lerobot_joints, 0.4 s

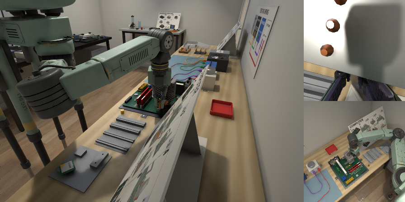R joints 50 96 -75 118 -77 98 -37, 636 78 59, 0 5 -100, 95 30 2, 11. Torso joints 618. Base. Camera 824 -479 410, -32 80 -51, 93 37 1
{"j1.pos": 50.1, "j2.pos": 95.8, "j3.pos": -74.9, "j4.pos": 118.1, "j5.pos": -76.8, "j6.pos": 97.9, "j7.pos": -37.5, "grip.pos": 9, "t1.pos": 618.2, "forward.pos": 0.0, "left.pos": 0.0, "turn_left.pos": 0.0}

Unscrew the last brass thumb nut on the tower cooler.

{"j1.pos": 50.8, "j2.pos": 97.7, "j3.pos": -75.9, "j4.pos": 118.1, "j5.pos": -75.7, "j6.pos": 95.8, "j7.pos": -41.8, "grip.pos": 16, "t1.pos": 617.8, "forward.pos": 0.0, "left.pos": 0.0, "turn_left.pos": 0.0}
